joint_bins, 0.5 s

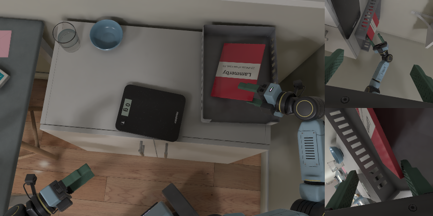R joints -48 44 66 97 104 -71 36, 247 -619 90, 72 26 -64, -62 -15 -77, 70. L joints 88 35 -110 117 -136 -11 -57, 353 -83 187, -1 -99 -16, 0 -16 99, 110. Torso joints 236. Camera 193 -225 1084, 19 -15 -97, -63 -78 0

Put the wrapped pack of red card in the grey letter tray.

129 141 112 137 89 124 152 255 128 128 128 128 128 128 128 255 128
